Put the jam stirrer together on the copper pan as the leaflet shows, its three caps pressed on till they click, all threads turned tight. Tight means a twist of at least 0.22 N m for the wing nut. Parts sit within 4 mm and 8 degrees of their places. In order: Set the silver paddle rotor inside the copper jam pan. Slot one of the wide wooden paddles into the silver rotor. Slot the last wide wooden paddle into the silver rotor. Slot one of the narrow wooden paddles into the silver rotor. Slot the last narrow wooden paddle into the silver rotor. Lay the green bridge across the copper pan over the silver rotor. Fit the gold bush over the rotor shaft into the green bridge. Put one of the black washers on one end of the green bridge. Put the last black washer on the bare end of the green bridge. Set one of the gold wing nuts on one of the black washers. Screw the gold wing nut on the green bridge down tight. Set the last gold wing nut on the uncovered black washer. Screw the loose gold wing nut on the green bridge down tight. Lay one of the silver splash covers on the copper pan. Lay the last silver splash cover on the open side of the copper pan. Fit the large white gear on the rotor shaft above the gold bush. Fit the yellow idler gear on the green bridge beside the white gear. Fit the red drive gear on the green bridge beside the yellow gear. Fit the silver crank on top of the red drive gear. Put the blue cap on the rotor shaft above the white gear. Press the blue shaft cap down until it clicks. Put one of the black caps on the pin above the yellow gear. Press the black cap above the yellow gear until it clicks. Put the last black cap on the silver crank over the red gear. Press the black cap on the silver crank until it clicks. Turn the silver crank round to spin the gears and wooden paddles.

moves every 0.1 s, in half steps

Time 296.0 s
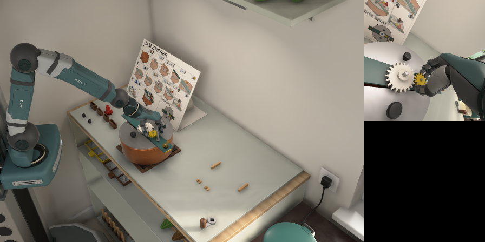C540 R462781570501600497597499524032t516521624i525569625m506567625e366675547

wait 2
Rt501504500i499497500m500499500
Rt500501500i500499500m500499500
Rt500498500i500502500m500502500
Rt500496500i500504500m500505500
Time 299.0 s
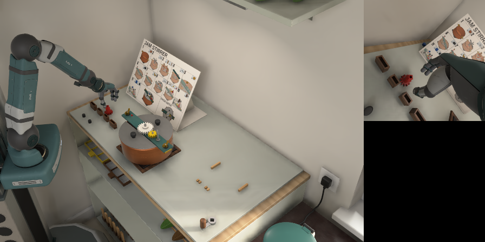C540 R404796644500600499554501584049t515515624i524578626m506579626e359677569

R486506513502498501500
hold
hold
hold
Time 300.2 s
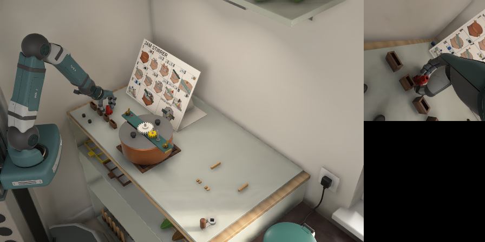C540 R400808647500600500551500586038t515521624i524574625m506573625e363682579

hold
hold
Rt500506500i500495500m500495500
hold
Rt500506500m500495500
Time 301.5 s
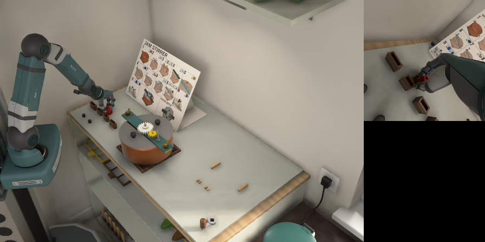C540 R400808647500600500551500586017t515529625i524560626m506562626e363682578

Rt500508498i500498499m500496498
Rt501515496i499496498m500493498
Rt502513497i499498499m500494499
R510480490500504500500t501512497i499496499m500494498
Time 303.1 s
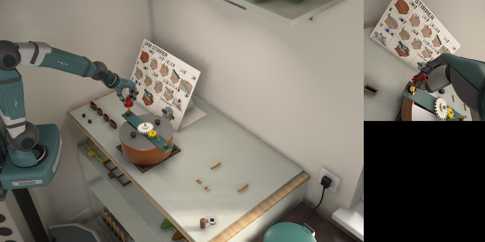C540 R435769608500600501584500554013t516532624i524559625m507561625e349672547

R585482407498530499500
R585484405498528499500
R583484404498528499500
R582484405498526499500
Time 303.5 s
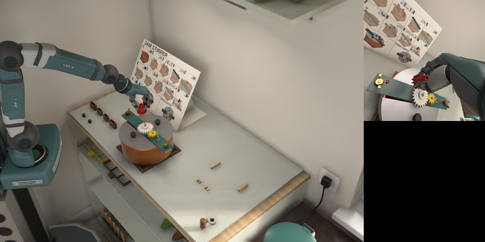C540 R451765590499600500593500536013t516532624i524559625m507561625e353672547

R582484405498526499500
R582486405498526499500
R583484404498524499500
R566488422498518499500
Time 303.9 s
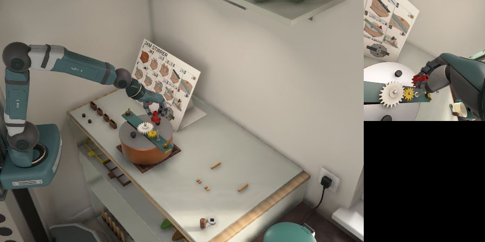C540 R467761573499600500598501520013t516532624i524559625m507561625e360673546

R535494455
hold
hold
hold
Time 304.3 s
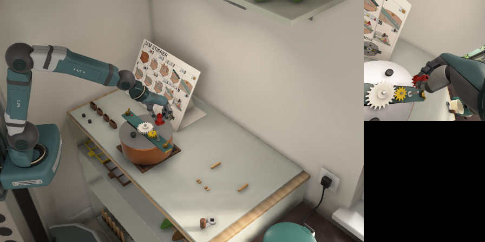C540 R470761569500600500598500518013t516532624i524559625m507561625e362674546

R501502498500502500500
R498502495
R488508476496500498500
R479514459493498496500
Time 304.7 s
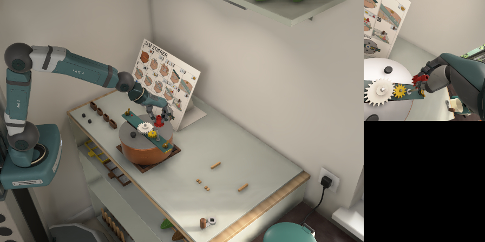C540 R468762566500600499598500518013t516532624i524559625m507561625e362673546

R480516465493498496500
R491516484
R499518497
R502522501
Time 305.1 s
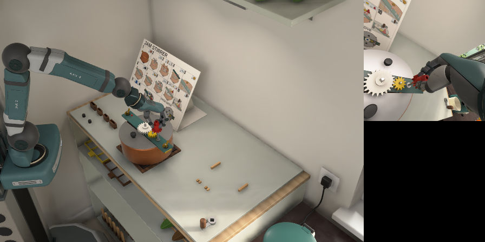C540 R467766563502600496598499519013t516532624i524559625m507561625e360673545

R500528500497498501500
R500536500497496501500
R500538500496494500500
R500534500494492499500m499490495
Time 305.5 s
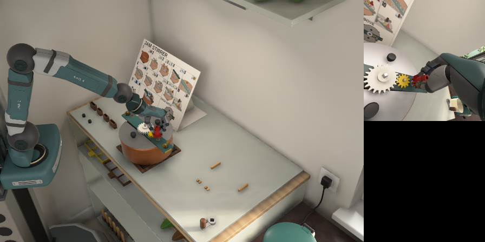C540 R467773563502600494598500522013t516532624i524559625m507561625e364674545

R500526500494492499500
R500520500
R500516500
R499514497503502499500
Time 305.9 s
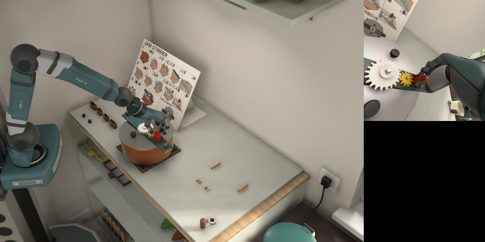C540 R467777563502600492597500525012t516532624i524559625m506561625e366675546

R499510497506510501500
R502506496511518501500
R502502496517524502500
R500500496517526502500
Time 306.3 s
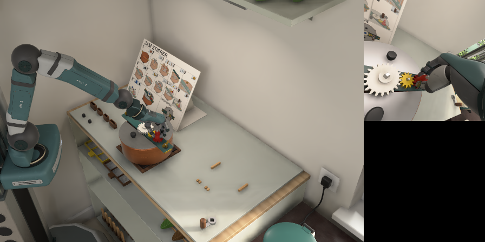C540 R467778563501600501599499512012t516532624i524559625m506560625e367675546

R500500496511516501500
R501500498504506500500
hold
Rt498515495m500491496
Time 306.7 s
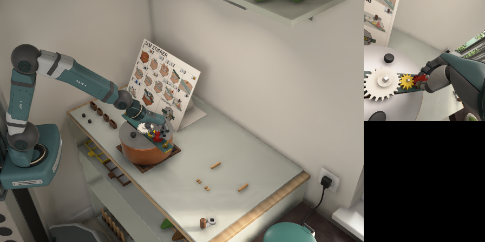C540 R467778563500600505600499507012t517532624i524559625m506560625e367675545

Rt499511496i499495498m500493497
Rt500504499i500498499m500498499
Rt500499500i500501500m500501500
Rt500497500i500504500m500503500
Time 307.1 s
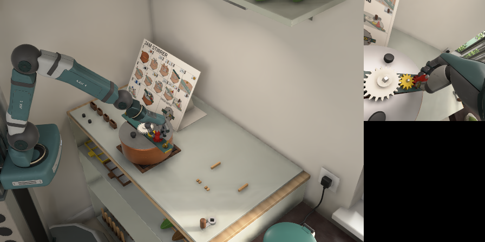C540 R467778563500600505600499507015t517530625i525560625m506561625e367675545

Rt500495500i500505500m500505500
Rt499491500i500512500m500511500
Rt499493500i499510500m500508500
Rt499496500i499506500
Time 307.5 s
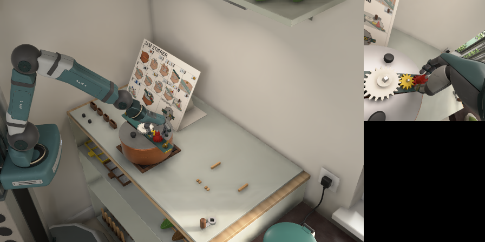C540 R467778563500600505600499507033t516523625i524571625m506571625e367675545

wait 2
R500496496m500500501
R508472481500504500500
R519450460500508500500
R532468431500514500500
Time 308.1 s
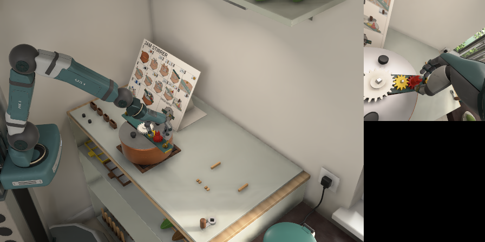C540 R469773559501600504600499504034t516522625i524571625m506571626e365674544

R542504409499518502500
R550528397497520501500
R550530393498520499500
R548530392498520499500
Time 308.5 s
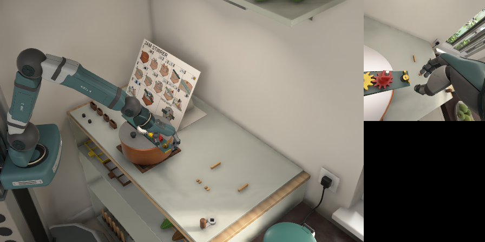C540 R478776540500600504600500491034t516522625i524571625m506571626e373677541

R549530390498518499500
R549532390498516499500
R548530392498516499500
R546530391498516499500
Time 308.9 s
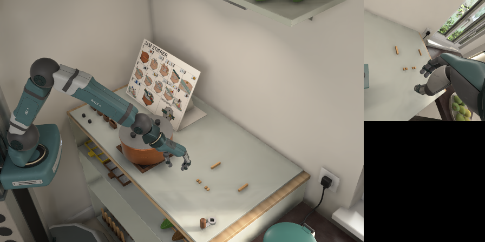C540 R488782519500600503598500478034t516522625i524571625m506571626e385683534

R548530392498514499500
R548530392498514499500
R548530392498514499500
R548530392498512499500
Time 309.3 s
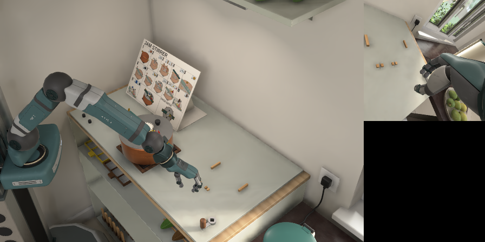C540 R498788498500600502595500468034t516522625i524571625m506571626e396692526

R547530394497512501500
R547530394497510501500
R544530401498510499500
R528520434
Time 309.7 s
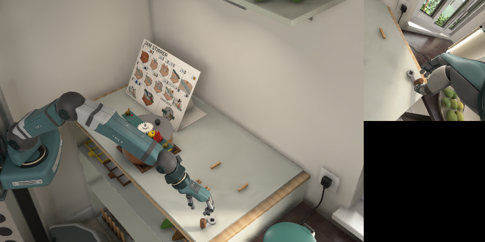C540 R506793480499600501593501462034t516522625i524571625m506571626e405706516

hold
hold
hold
hold
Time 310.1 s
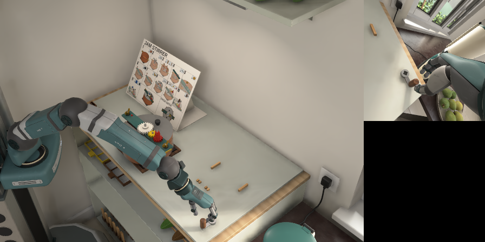C540 R509795474500600500592500460034t516522625i524571625m506571626e406708514

R501500498500500500500
R500514500t500497500i500503501m500503500
R502540501
R502556501i500503500
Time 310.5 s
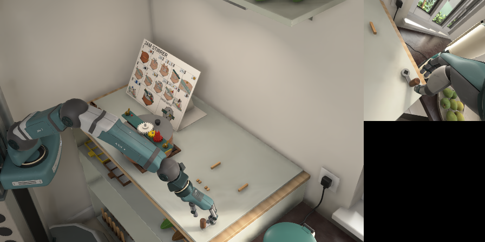C540 R509798474500600500592500460037t515520625i524573626m506573626e407710514

R502552501
R500534500
R500516500
hold
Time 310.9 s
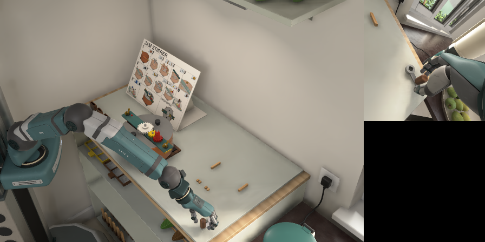C540 R509806474500600500592500460039t515519625i524574625m506574626e409713513

hold
hold
Rt500506500i500495500m500494500
hold
Rt500506500m500494500
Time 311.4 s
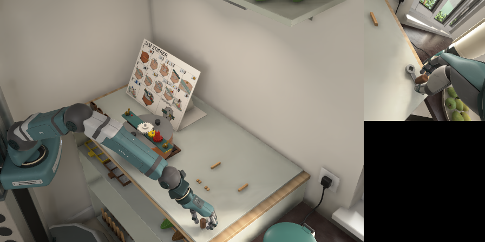C540 R509806474500600500592500460030t515524625i524570625m506569626e409713513

Rt500505500i500495500m500494500
Rt500505500i500495500m500494500
Ri500495500m500494500
Rt500505500i500495500m500494500
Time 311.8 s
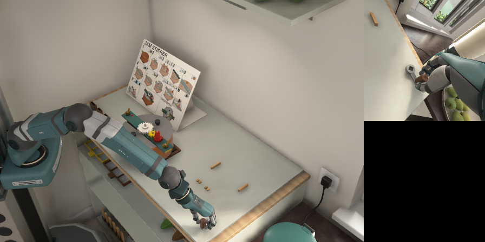C540 R509806474500600500592500460019t516529625i524565625m506562626e409713513

Rt499504500i500495500m500494500
Rt499502500i500495500m500494499
Rt499499500i500497500m500499499
Rt501510497i499497499m500495497
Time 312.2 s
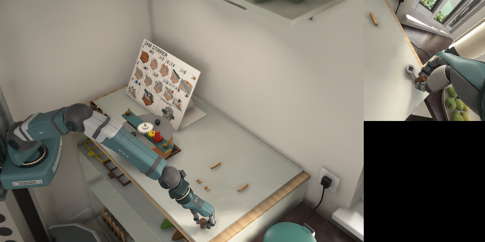C540 R509806474500600500592500460017t515528625i524561626m506560626e409713513

Rt502520494i499494498m500492496
Rt503527490i498491496m500488495
Rt501518494i499493497m500491496
hold
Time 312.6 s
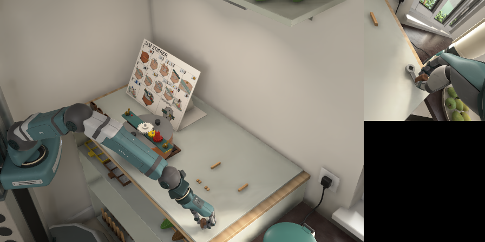C540 R509806474500600500592500460013t516532624i524562625m507560626e409713513

Rt501515495
Rt501516495
hold
R492484514500498500500
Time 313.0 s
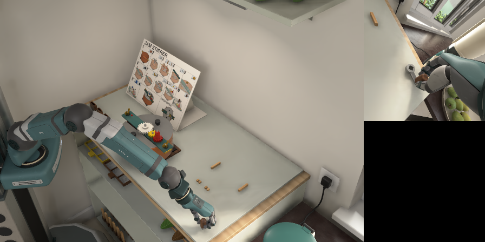C540 R509806474500600500592500460014t516532624i524562625m507560626e409713513

R479456536500496500500
R465436561500492500500
R457438577500490500500t501517495
R452448586500490500500t501520493i498491497m499489495
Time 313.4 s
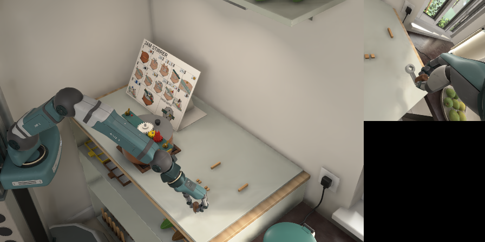C540 R502795486500600500594500465014t516532624i524561625m507560626e403701519

R451452587500490500500t501522492i498490497m499488495
R450452589502488501500t502523491i498489496m499488494
R449452591501488503500
R450452589501488503500
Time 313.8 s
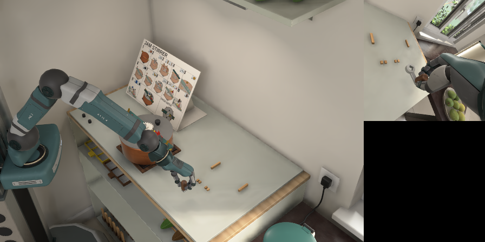C540 R491785504500600500596500473013t516532624i524561625m507560626e391688528

R450450589500486500500
R451450592500486500500
R451452592502486501500
R452452590501484503500
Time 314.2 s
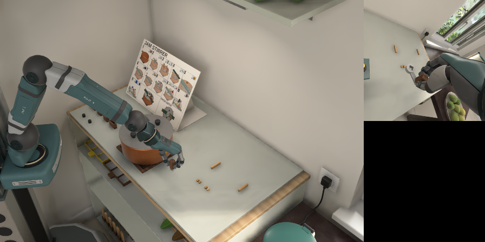C540 R481776522501600500598499483013t516532624i524561625m507560626e378680535

R449452591501484503500
R451450592502482501500
R451450592502482501500
R451450592502482501500
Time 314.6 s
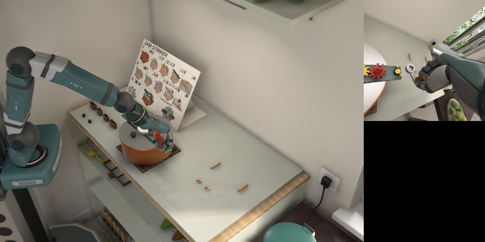C540 R471766539500600500600500495013t516532624i524561625m507560626e365674541

R450452594502480501500
R461462574502484501500
R480478542
hold
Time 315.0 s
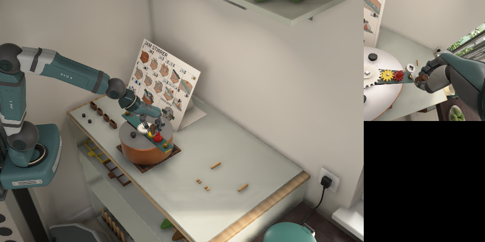C540 R464759550500600500600500503013t516532624i524561625m507560626e355672543

Rt500516495i499493498m499491496
Rt500515495
hold
R499500502499498502500
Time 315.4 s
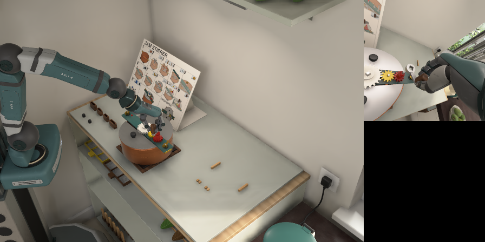C540 R464759551500600500600500503013t516532624i524562625m506560626e355672543

R499502506493488501500
R499502511487478502500
R498502512485474503500
R499502511485476503500
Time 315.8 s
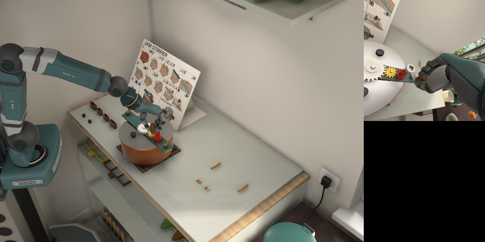C540 R464760552499600491598503518013t516532624i524562625m506560626e356672543

R500512509490482502500
R500522509496490500500
R499524506498494499500
R501518503
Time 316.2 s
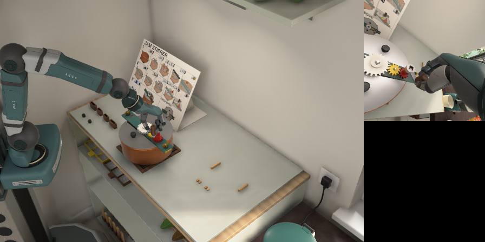C540 R464764553499599487597504525013t516532624i524562625m506560626e358673543

R498510499500500500500
R498504495
R497500494500502500500
R498500495
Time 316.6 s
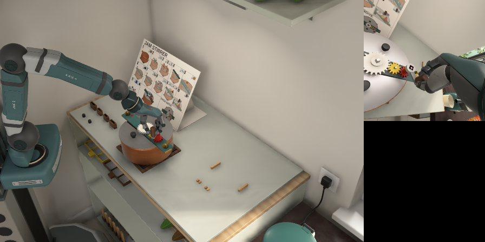C540 R464765553499599487597504524013t516532624i524562625m506560626e358673543

R499504497
R502508501
R502508501
hold
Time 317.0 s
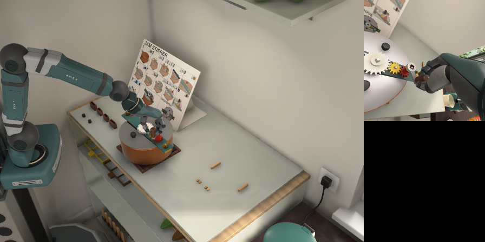C540 R464766553499599487597504524013t516532624i524561625m506560626e358673543

Rt500517495i498492498
Rt500516495
Ri498493498
hold
hold
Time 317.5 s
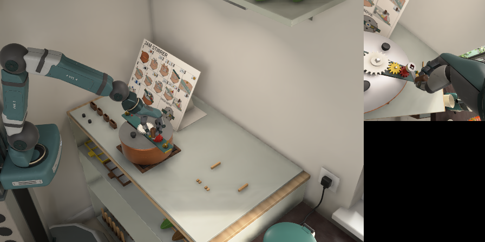C540 R464766553499599487597504524013t516532624i524561625m506559626e358673543

R496504498505508498500
R492510498511518497500
R488512496516522495500t501517494i499492497
R488514496516522495500t501520493i499491497m499490495
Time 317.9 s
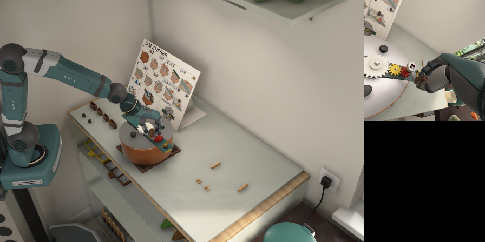C540 R463767553501600494599500514013t516532624i524561625m506559625e357672543

R493512496511516497500t501522492i499490496m499489495
Rt501523492i498490497
hold
hold
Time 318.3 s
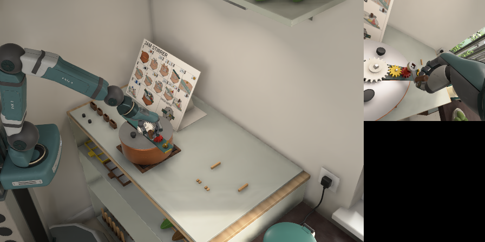C540 R462768553502600499600498507013t516532624i524560625m505559625e356672543

hold
hold
hold
hold
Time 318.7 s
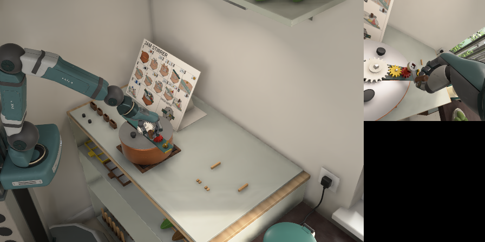C540 R462768553502600499600498507013t516532624i524561625m505559625e356672543

hold
R500502500497498501500
R504500500490488502500
R509496500483476502500
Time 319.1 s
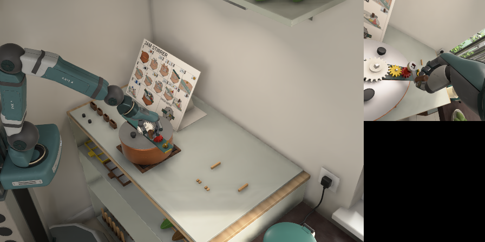C540 R462768553502600497599498510013t516532624i524561625m505559625e356672543

R512496502478470502500
R512494502478468504500
R511496501478468504500
R512496502478470502500
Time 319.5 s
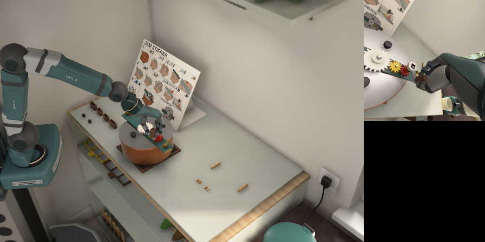C540 R464766553502598482595503531013t516532624i524561625m505559625e359673543

R508498502486480501500
hold
hold
R495502493507512495500
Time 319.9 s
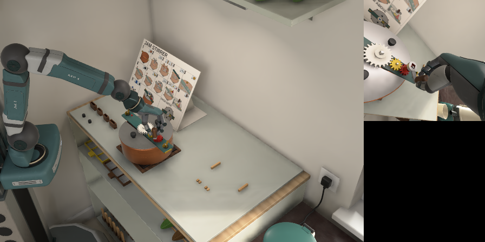C540 R465766553504597477592506539013t516532624i524561625m505559625e360673544

R490504488514522491500
R491506486514520491500
R494508490507512495500t500520493i498491497m501491496
R500506496t500516495i498492497m501492497
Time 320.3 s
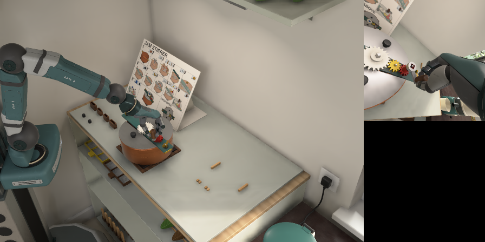C540 R464767552506599484596499528013t516532624i524561625m506559626e357672543

R501502498t500515495
R502500501i499492497
R501500503
hold
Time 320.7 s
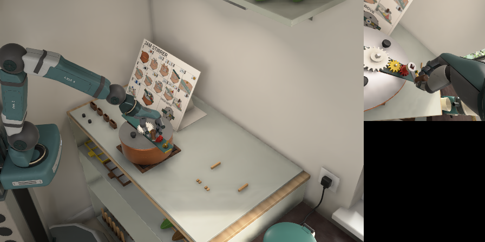C540 R464767552506599485596498528013t516532624i524561625m507560626e357672543

R500502500
hold
R501502498500500500500
hold
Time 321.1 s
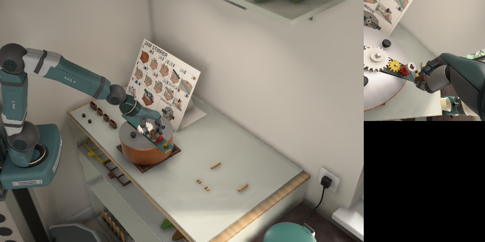C540 R464768552506599485596498528013t516532624i524561625m507560626e357672543

hold
R500502500499498502500
R500506500497496501500
hold
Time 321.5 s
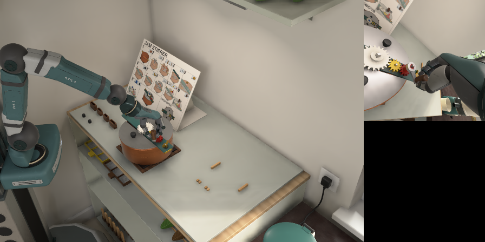C540 R464768552506598484596499529013t516532624i524561625m507560626e358673543

hold
R500500500
hold
Rt500512496i498494498m499493497
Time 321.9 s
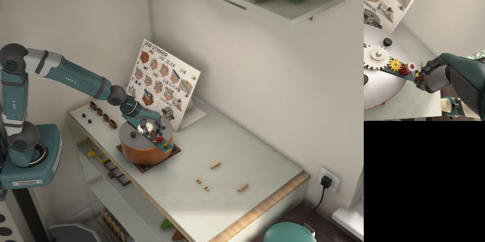C540 R464769552506598483596499529013t516532624i524561625m507560626e358673543

Rt500504499i499498499m500498499
Rt500499500i500501500m500501500
Rt500497500i501503500m500503500
Rt500495500i500505500m500505500
